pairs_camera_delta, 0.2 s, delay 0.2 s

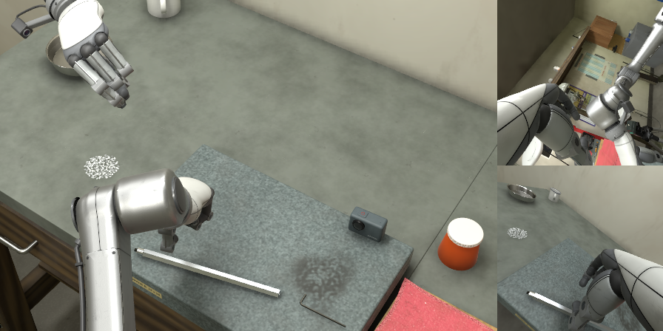R -110 105 1200, -8 67 74, 42 -65 63, 15, tips 16 29 122, 18 73 124, 7 47 80, -11 43 71. L -170 -88 1027, 59 76 28, -9 -28 96, 20, tips 16 -25 122, 17 -76 123, 7 -47 80, -11 -43 71. Camera 1092, 2 -69 -73

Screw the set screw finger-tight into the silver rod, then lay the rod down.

R: position x=+0 y=-6 z=-7 rotation rx=-0.1 ry=+0.0 rz=+0.0 grip=+1 thumb thumb_x=+0 thumb_y=+0 thumb_z=+0 index index_x=+0 index_y=+1 index_z=+0 middle middle_x=+0 middle_y=+0 middle_z=+0 ring ring_x=+0 ring_y=+0 ring_z=-1 | L: position x=+0 y=+0 z=+0 rotation rx=+0.1 ry=+0.0 rz=+0.0 grip=+1 thumb thumb_x=+0 thumb_y=+0 thumb_z=+0 middle middle_x=+0 middle_y=+0 middle_z=+0 ring ring_x=+0 ring_y=+0 ring_z=-1
